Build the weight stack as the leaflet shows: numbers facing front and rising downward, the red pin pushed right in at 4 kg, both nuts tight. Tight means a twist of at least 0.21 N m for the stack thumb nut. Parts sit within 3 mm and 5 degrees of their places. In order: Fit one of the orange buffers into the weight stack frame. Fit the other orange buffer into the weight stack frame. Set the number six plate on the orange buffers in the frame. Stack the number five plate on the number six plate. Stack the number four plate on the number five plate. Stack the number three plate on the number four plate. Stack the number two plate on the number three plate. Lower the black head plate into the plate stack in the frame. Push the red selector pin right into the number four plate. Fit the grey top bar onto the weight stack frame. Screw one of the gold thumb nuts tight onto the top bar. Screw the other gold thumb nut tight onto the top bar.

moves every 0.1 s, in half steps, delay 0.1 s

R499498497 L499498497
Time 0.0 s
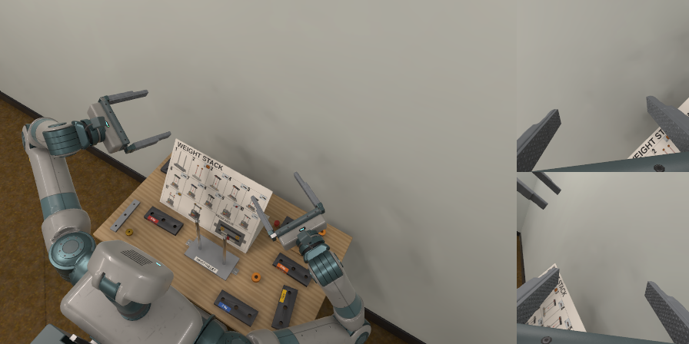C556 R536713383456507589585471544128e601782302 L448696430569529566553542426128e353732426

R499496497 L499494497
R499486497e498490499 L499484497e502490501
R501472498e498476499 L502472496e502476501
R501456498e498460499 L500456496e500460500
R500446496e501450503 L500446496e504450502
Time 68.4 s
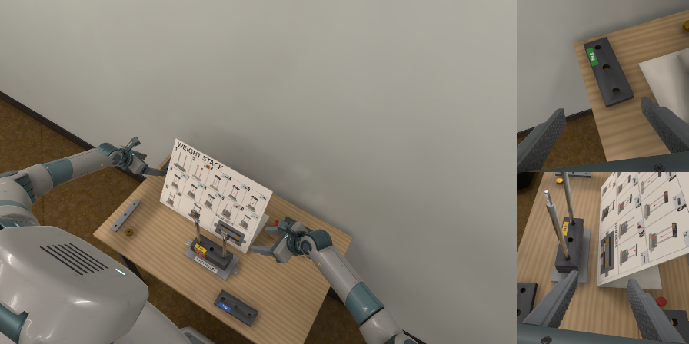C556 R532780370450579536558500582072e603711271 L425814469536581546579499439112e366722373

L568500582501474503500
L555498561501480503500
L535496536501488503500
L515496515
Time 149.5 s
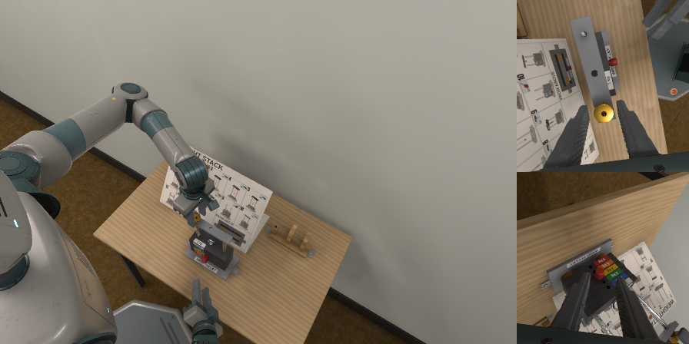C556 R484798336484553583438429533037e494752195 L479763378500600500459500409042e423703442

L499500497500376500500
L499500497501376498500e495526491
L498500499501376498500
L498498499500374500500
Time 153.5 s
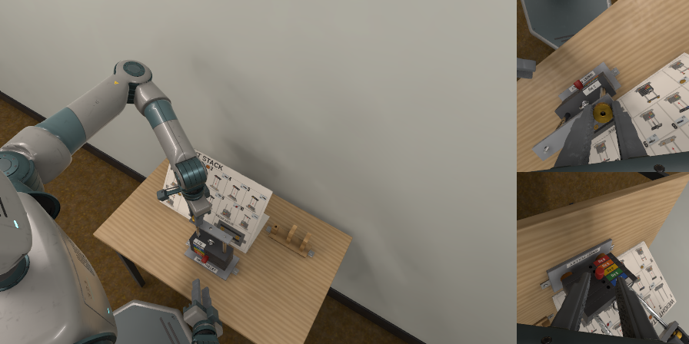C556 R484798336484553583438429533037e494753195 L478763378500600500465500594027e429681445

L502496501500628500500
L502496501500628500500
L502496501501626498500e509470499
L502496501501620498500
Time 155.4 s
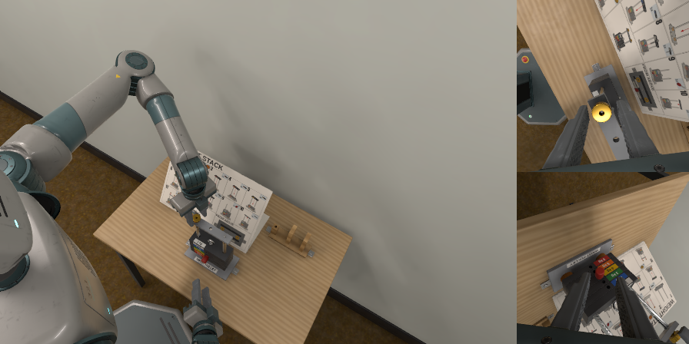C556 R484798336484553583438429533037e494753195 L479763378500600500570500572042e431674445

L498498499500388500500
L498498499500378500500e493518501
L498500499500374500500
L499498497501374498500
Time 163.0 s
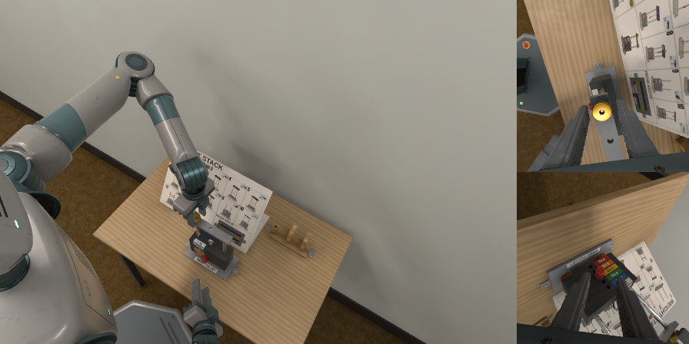C556 R484798336484553583438429533037e494753195 L479762378500600500533500594041e431677445

L498500499500376500500
L498498499501376498500
L496498498501376498500
L496498498500374500500
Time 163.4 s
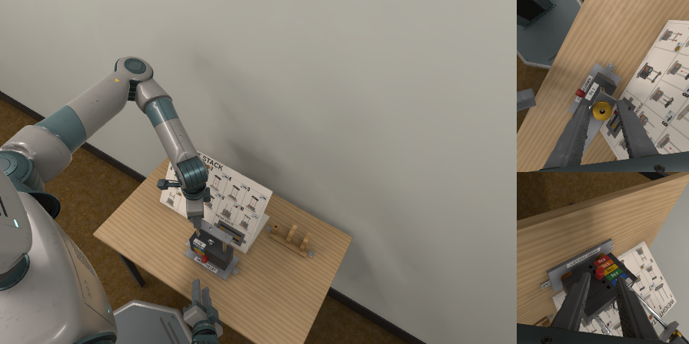C556 R484798336484553583438429533037e494752195 L479763378500600500466500594041e429681445

L498498499500374500500e494522500
L498498499500374500500
L498500499500376500500
L499498497500376500500
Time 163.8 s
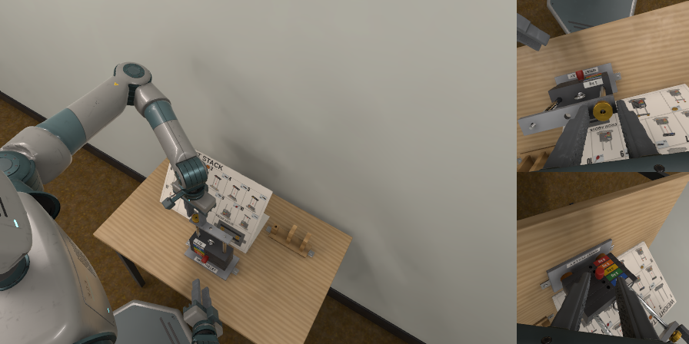C556 R484798336484553583438429533037e494753195 L479763378500600500409500542041e428686445

L498498499501376498500
L498498499501376498500e493524497
L498500499500376500500
L498500499500374500500
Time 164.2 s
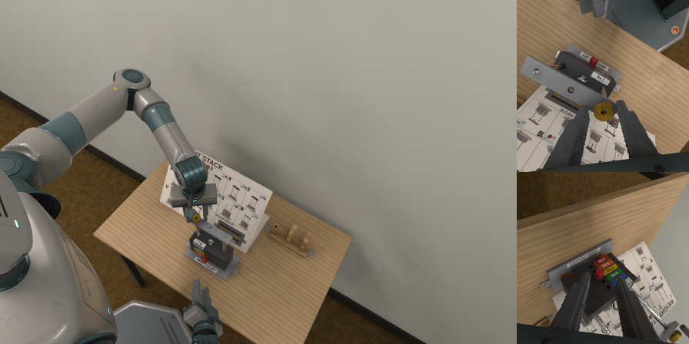C556 R484798336484553583438429533037e494753195 L479762378500600500406500466041e426691445

L498500499500374500500
L498498499503374499500e495524496
L498498499500376500500
L499498497500376500500
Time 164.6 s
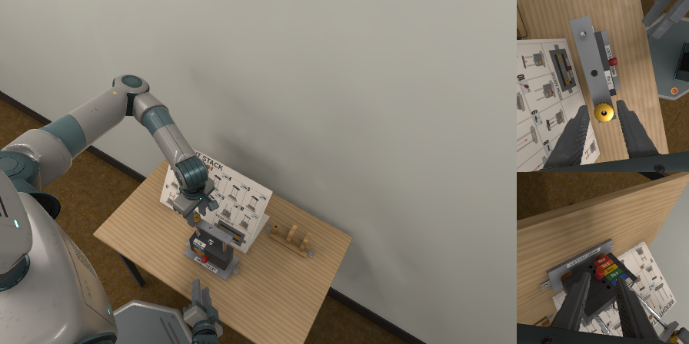C556 R484798336484553583438429533037e494753195 L479763378500600500458500409041e425695444

L496500498500376500500
L498498499503376499500e496526494
L498498499503376499500
L499498497501374498500
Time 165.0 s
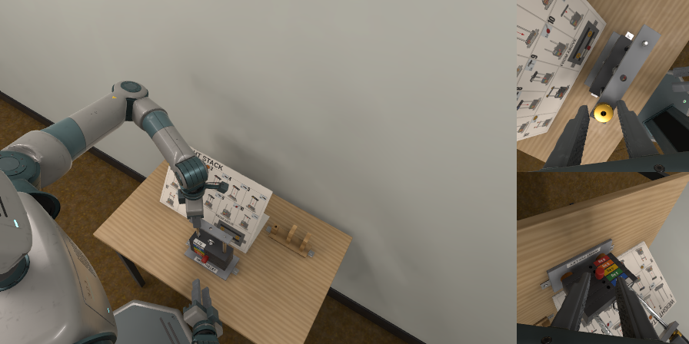C556 R484798336484553583438429533037e494753195 L479763378500600500534500406041e424700442

L499500497500374500500
L498498499500376500500e495526491
L498498499500376500500
L498500499500398500500
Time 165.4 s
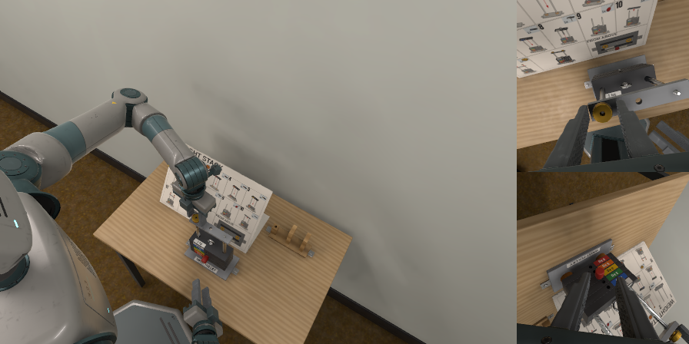C556 R484798336484553583438429533037e494753195 L479762378500600500590500457041e423706441

L498500499500440500500
hold
L498498499
L498498499502500501475
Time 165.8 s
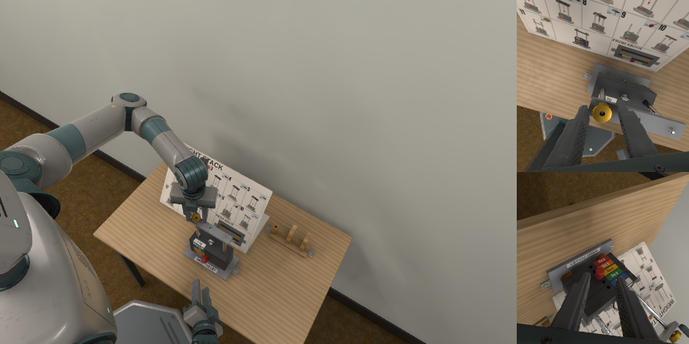C556 R484798336484553583438429533037e494753195 L479763378500600500600500492041e422708440

hold
hold
hold
L501498498501524498500
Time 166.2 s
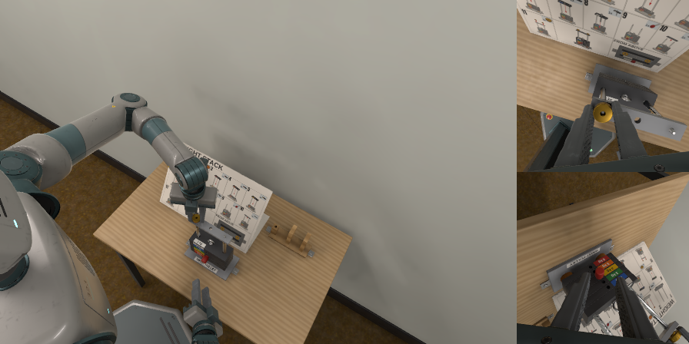C556 R484798336484553583438429533037e494753195 L478763378499600500600501492027e423708440

L501498498500564500500
L501498498498600499500
L501498498498620499500e506466511
L498498499500624500500
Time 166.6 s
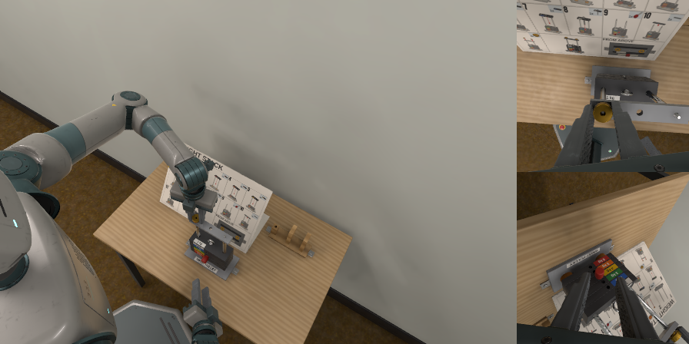C556 R484798336484553583438429533037e494753195 L479763378500600500588501453027e423705441

L498498499500624500500
L498498499500624500500
L498498499500624500500
L498498499500624500500e507466509
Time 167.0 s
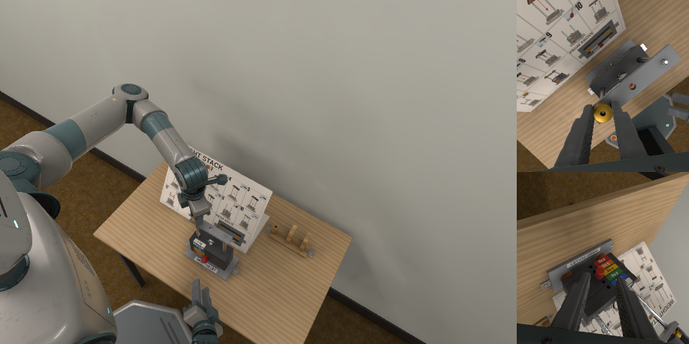C556 R484798336484553583438429533037e494753195 L479763378500600500529501404027e424699443

L498498499500624500500
L498498499500624500500
L498498499499624502500
L499498502499624502500
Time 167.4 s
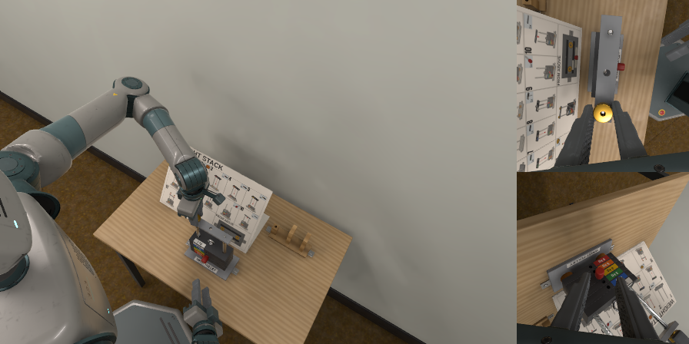C556 R484798336484553583438429533037e494753195 L479763378500600501453501412027e426694444

L499498502499624502500
L499498502500624500500e506468507
L499498502500624500500
L499496502500624500500
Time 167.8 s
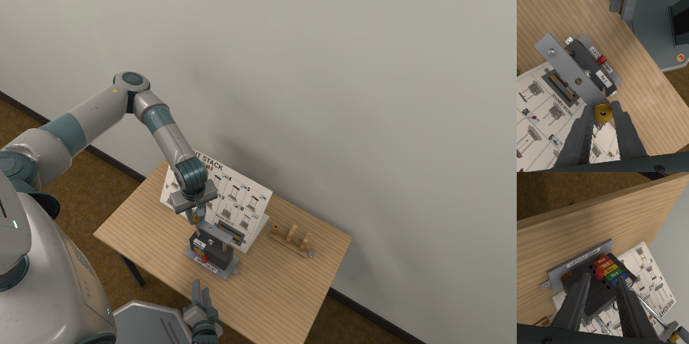C556 R484798336484553583438429533037e494753195 L478763378500600500405500470027e427689445

L499496502500624500500
L499496502500624500500
L501496503500624500500e510468502
L501496503500620500500
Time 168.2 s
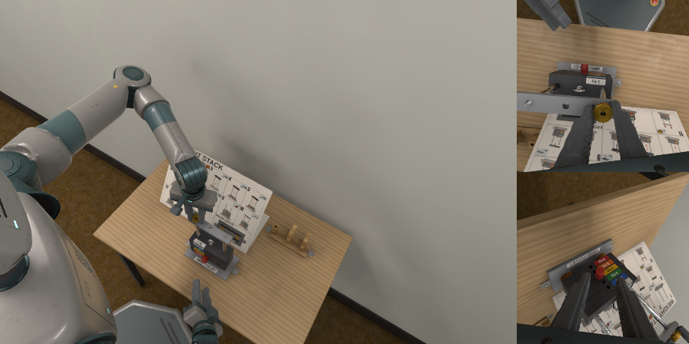C556 R484798336484553583438429533037e494753195 L478763378500600500411500546027e428685445

L501496503501610498500
L502496501501600498500
L498496499501596498500
L496496498500596500500
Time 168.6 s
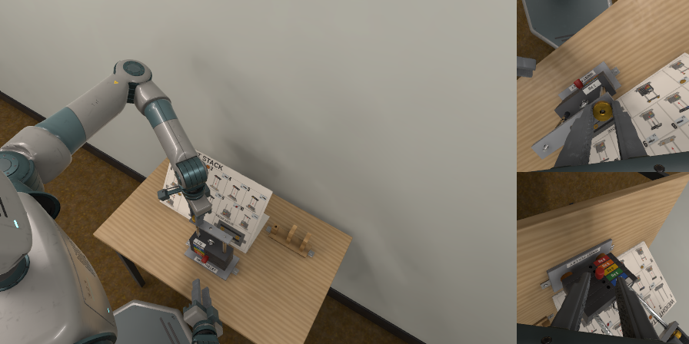C556 R484798336484553583438429533037e494753195 L479763378500600500459500591027e429681446

L496496498502598501500e511474500
L498498499502580501500
L497498501502546501500
L497498501500518500500
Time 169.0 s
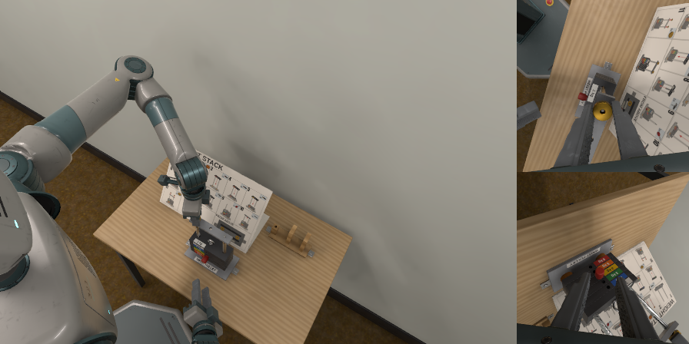C556 R484798336484553583438429533037e494753195 L479763378500600500513500599027e431677445

hold
hold
hold
L496498500500500500517
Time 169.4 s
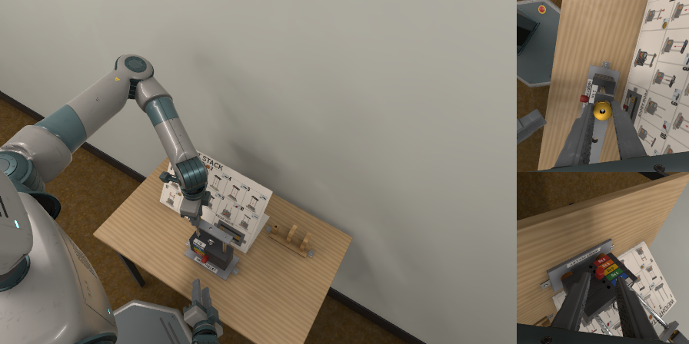C556 R484798336484553583438429533037e494753195 L479763378500600500516500599027e430677445

hold
hold
hold
L498482499
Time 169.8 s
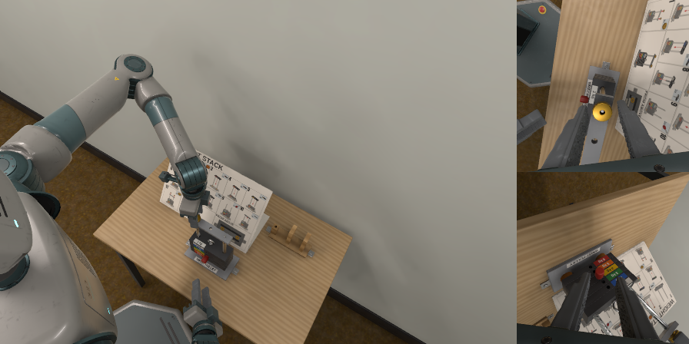C556 R484798336484553583438429533037e494753195 L479762378500600500516500599044e430677446

L498454499
L493436506501494503500
L482442517501482509500
L473464530500470515500
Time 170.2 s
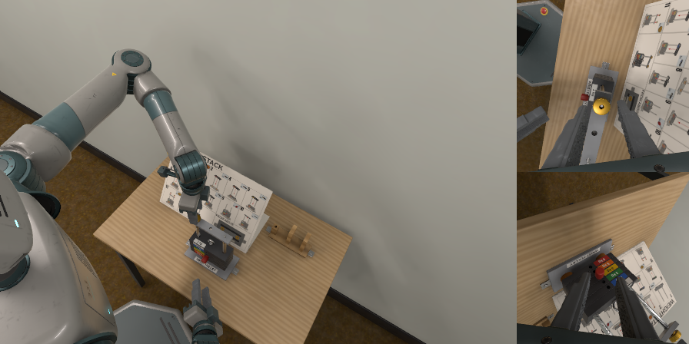C556 R484798336484553583438429533037e494753195 L478754380498600500512500599044e429672446

L468488537501462520500
L466502540499460519500
L464510539498460521500
L464512539496458520500e466502510
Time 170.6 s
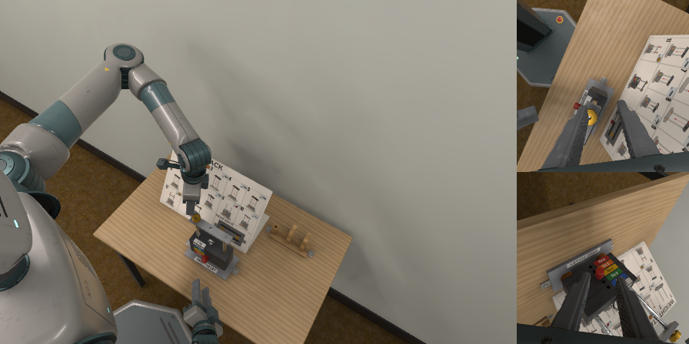C556 R484798336484553583438429533037e494753195 L472753387487599498488501599044e423671449

L463510537496458520500
L465510538495458517500
L464510535493460517500
L466510536492460519500
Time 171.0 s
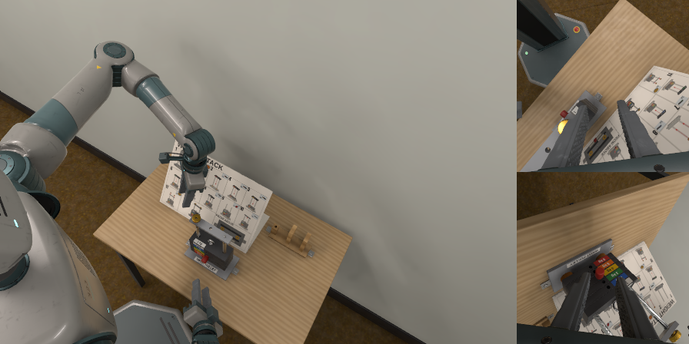C556 R484798336484553583438429533037e494752195 L466755394477597489462501593044e415672451

L466510536491460518500
L467510534489460517500
L467510534489458515500
L469508535488458514500
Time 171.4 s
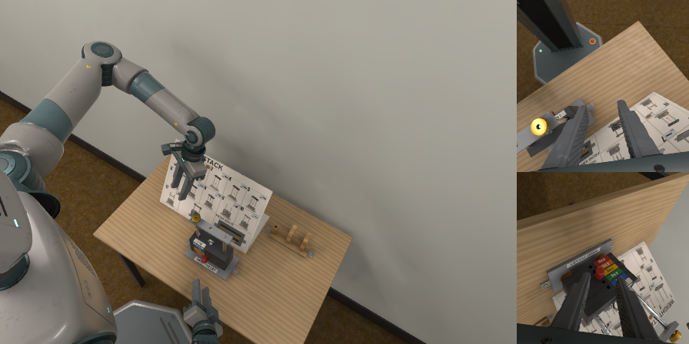C556 R484798336484553583438429533037e494752195 L460757400471593476440502580044e406674452

L469508533488460514500
L471508534486460514500
L471508534485460511500
L473508534485458511500e445508501
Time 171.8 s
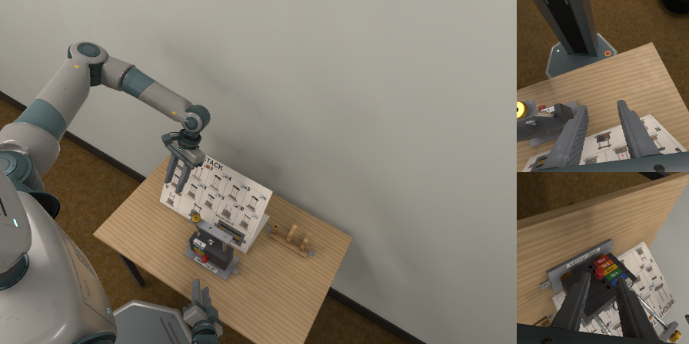C556 R484798336484553583438429533037e494752195 L455759407471587460421502562044e395676453

L474508532483458510500e444504501
L476508533484460508500
L474508532482460508500
L476508533482460506500
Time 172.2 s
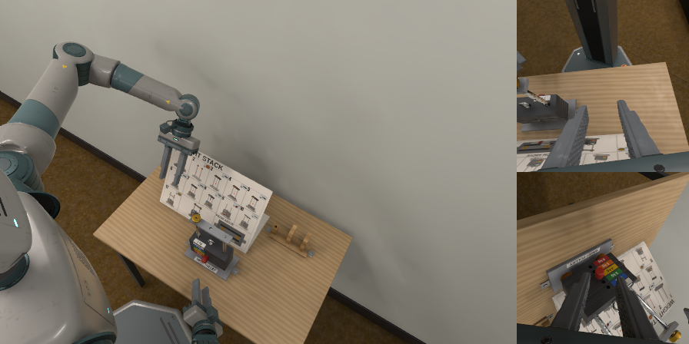C556 R484798336484553583438429533037e494753195 L450761413479580444408503539044e385677453

L476508533482458506500
L477508534481458503500
L477506534481460503500
L479506537480460501500
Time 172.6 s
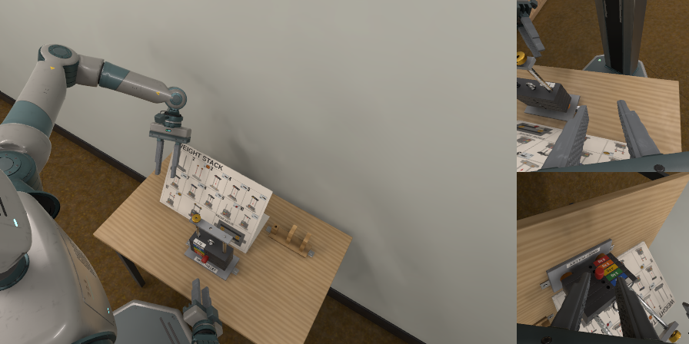C556 R484798336484553583438429533037e494753195 L446763420493572431401503513044e374679452

L479506537481460499500
L479508537481458499500
L479506537482458497500
L482506538482458497500
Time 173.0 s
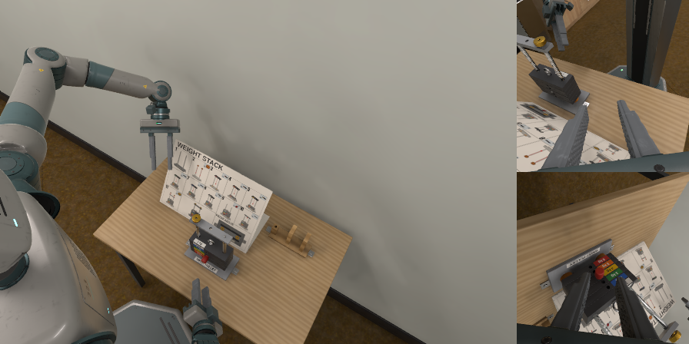C556 R484798336484553583438429533037e494753195 L442764428515562423401504483044e365681450

L481506540481460494500
L481506540481460492500
L481506540481460492500
L481506542484458491500
